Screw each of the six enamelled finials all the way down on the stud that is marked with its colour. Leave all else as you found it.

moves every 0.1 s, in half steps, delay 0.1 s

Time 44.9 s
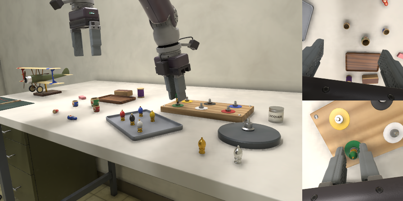C513 R519538423512598515572502430025e485451358 L451504436499600499430500571094e416404393

R497496497501486501500
hold
hold
R500498497501506501475
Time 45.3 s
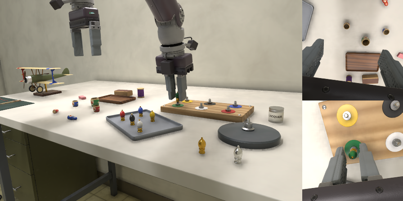C513 R518538423509598517579503439025e485450357 L451504436499600499430500571094e416404393

R500498497501518504500
R500498497506556511500
R500498497509594517500
R500498497510614521500
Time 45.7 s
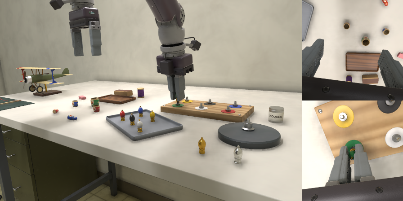C513 R518538423509598517566507425012e486450357 L451504436499600499430500571094e416404393

R500498497511618523500
R500498497513618521500
R500498497513618521500
R499498499514618523500
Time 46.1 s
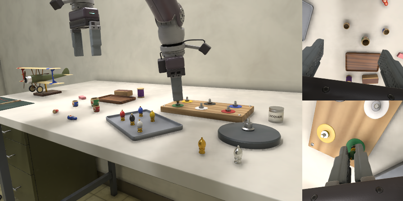C513 R519538423509598516484517403013e485451357 L451504436499600499430500571094e416404393

R499498499514618523500
R499498499513618521500
R499498499511618520500
R499498499511618520500
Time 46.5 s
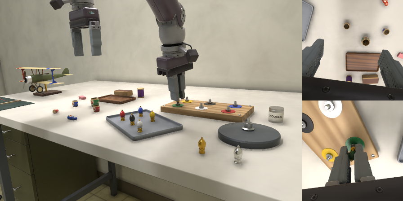C513 R519538423508598516413515453012e486451357 L451504436499600499430500571094e416404393

R499498499513618521500
R500500497511618523500
R500498497511618523500
R500498497511618523500
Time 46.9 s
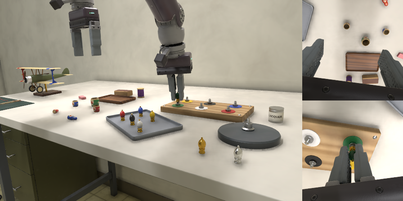C513 R519538423509598517413499549012e486450357 L451504436499600499430500571094e416404393

R500498497511616523500
R500498497511618523500
R500498497511618523500
R500498497513618521500
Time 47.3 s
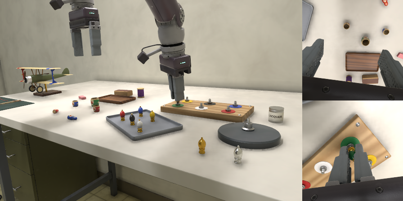C513 R518538423509598516483486598013e485451357 L451504436499600499430500571094e416404393

R500498497513618521500
R499498499514618523500
R499498499516618521500
R499498499514618520500
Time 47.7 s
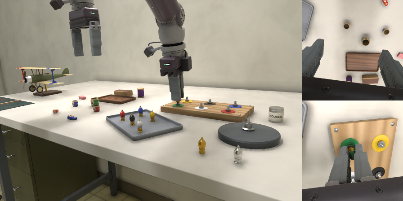C513 R519538423508598516558483580013e486452357 L451504436499600499430500571094e416404393

R500500497511618520500
R500500497511618520500
R500500497511610520500
R500500497506564511500
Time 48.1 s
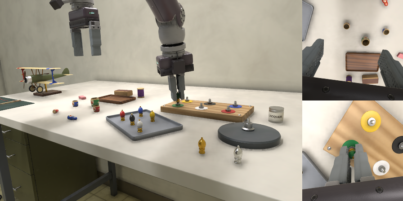C513 R519538423509598517599492494012e486451357 L451504436499600499430500571094e416404393

R500500497500508503512
R499500499496448490500
R499498499493404482500
R499496499490386479500
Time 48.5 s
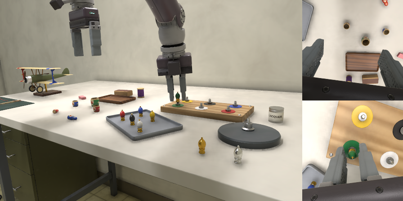C513 R518539423509598517600491502024e485451357 L451504436499600499430500571094e416404393

R500496497490382479500
R500498497490382479500
R500498497490382479500
R499498496489382477500
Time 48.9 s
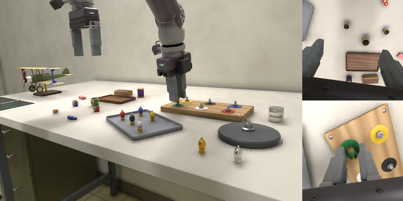C513 R519538423509598517559481578024e486451357 L451504436499600499430500571094e416404393

R499496496489382477500
R499496499490382479500
R500498497490382479500
R500500497489382477500
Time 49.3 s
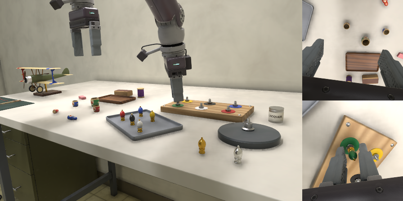C513 R518538423509598517474485595024e486451357 L451504436499600499430500571094e416404393

R500498497489384477500
R499498496490384479500
R499498496490382479500
R500498497489382477500
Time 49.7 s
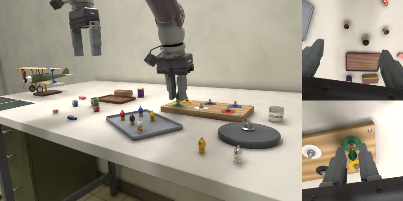C513 R519538423509598517414499551024e486451357 L451504436499600499430500571094e416404393

R499498499489382477500
R499498499489382477500
R500498497489382477500
R500498497490382479500
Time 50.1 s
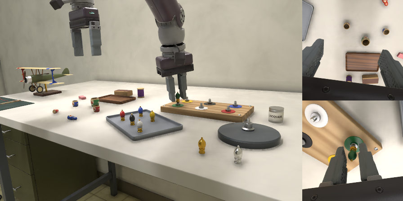C513 R519538423509598517412516455024e485451357 L451504436499600499430500571094e416404393

R499498496490382479500
R500498497490382479500
R499496499490384479500
R500498497491384477500
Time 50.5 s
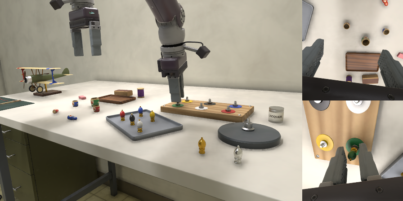C513 R519538423508598517482518403024e486452357 L451504436499600499430500571094e416404393

R500498497491382477500
R500498497489382477500
R500498497490390479500
R499498499494430489500
